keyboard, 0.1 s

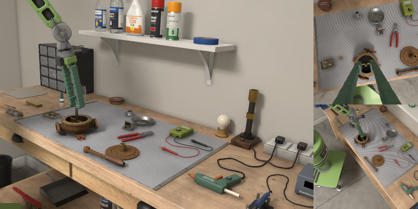R -339 406 1343, 14 98 15, 76 0 -65, 33. Camera 549, 2 28 96, 100 -5 0

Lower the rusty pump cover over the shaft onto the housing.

> d6 r18 s9 i1 e1 z16
